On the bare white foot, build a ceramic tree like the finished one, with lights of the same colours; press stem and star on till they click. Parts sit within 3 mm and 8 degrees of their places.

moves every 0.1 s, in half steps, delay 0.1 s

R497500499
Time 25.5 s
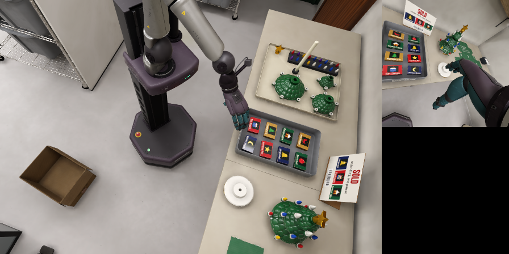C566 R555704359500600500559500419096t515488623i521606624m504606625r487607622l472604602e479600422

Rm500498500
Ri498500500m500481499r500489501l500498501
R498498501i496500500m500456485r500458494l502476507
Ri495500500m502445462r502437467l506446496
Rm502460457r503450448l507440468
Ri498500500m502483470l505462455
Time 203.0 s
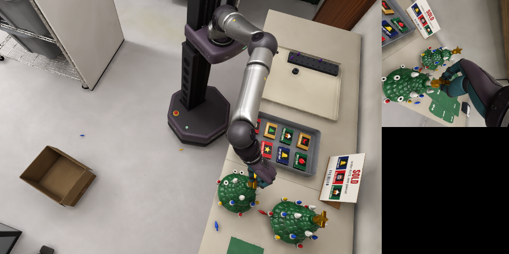C566 R565697292491594467596500472006t515535624i523555626m507557625r490543556l478542551e569650397

hold
R502498506
R500498507
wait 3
R501498502500502500500
R502502503502510499500
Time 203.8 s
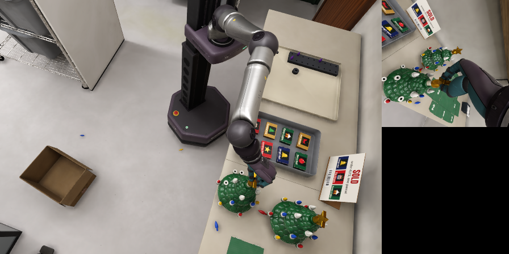C566 R565697292491594467596500472006t515535624i523555626m507557625r490543556l478542551e570650397

R504506502503520498500
R504510502502520496500
R501512502
R499512503t506528488
R499512503500502500500
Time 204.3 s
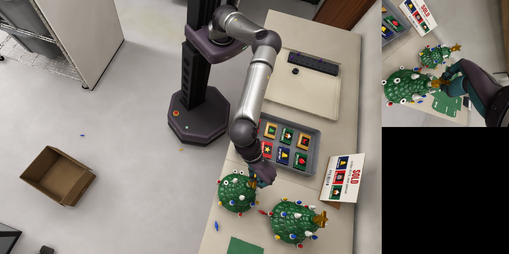C566 R566699292489595470593499463006t515535624i523555626m507557625r490543556l478542551e573649398

R499512503
R499514503
R499510503
hold
hold
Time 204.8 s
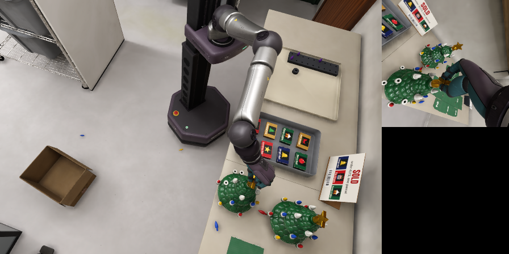C566 R566702292489595470593499462006t515535624i523555626m507557625r490543556l478542551e573650398

hold
R499500503
R499502503
R499506503
R499508503
R499510503
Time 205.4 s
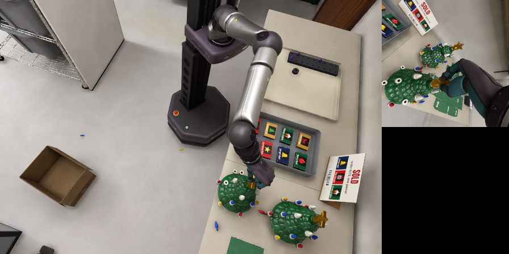C566 R566703292489595470593499462006t515535624i523555626m507557625r490543556l478542551e574650398

R499512503
R499514503
R499516503
R501518504
hold
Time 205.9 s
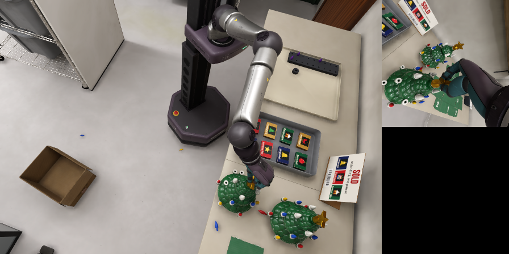C566 R566703292489594469593499462006t515535624i523555626m507557625r490543556l478542551e574651398

hold
hold
R499504503
R498492504
R498490504
hold
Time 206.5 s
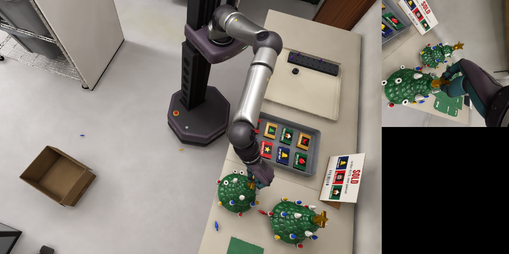C566 R566703292489595470593499462006t515535624i523555626m507557625r490543556l478542551e574651398

hold
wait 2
R501494504t503515495i499491497m499494497
R501496504t500499500i500499500m500499500
Rt500498500i499502500m500502500
R501498504t500496500i499504500m500504500
